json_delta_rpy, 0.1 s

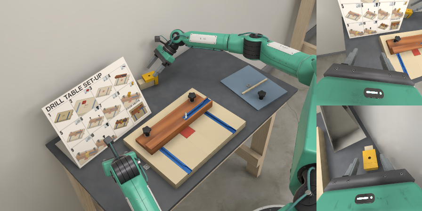R 843 -420 906, 50 56 -66, 75 -67 0, 66. L 719 184 1019, 53 -52 -67, -71 -70 -2, 70. Base. Camera 252 758 2013, 31 -62 -72, -93 -37 -7

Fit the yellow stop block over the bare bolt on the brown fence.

{"right": {"position": {"x": 1.1, "y": 1.6, "z": -6.7}}}
